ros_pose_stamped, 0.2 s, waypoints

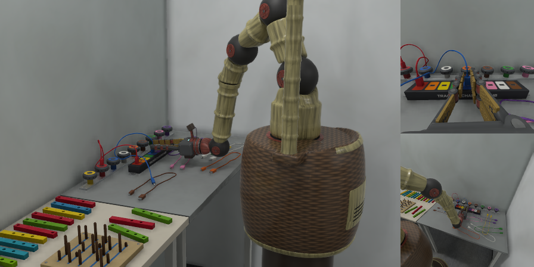R 684 -129 65, 98 17 -11, 17 -98 4, 16. Base. Camera -596 1581 734, 51 -81 -28, -85 -53 0
pose: {position: {x: 0.6840, y: -0.1290, z: 0.0651}, orientation: {x: -0.739, y: -0.079, z: -0.667, w: 0.042}}
gripper: {position: 0.0158}
base: {forward: 0.0000, left: 0.0000, turn_left: 0.000}

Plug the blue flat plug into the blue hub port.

pose: {position: {x: 0.6823, y: -0.1276, z: 0.0529}, orientation: {x: -0.745, y: -0.078, z: -0.661, w: 0.043}}
gripper: {position: 0.0000}
